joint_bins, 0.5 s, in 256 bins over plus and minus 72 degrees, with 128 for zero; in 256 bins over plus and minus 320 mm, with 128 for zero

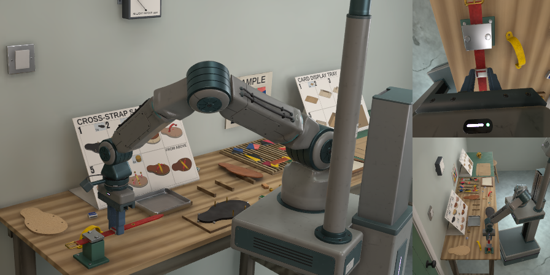R joints -70 57 -48 102 57 49 98, 478 305 71, 0 0 -100, 97 -25 0, 27. Torso joints 553. Base. Camera -522 1420 837, 51 -80 -32, -83 -55 4

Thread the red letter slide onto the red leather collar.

127 132 128 118 126 132 137 0 128 128 128 128
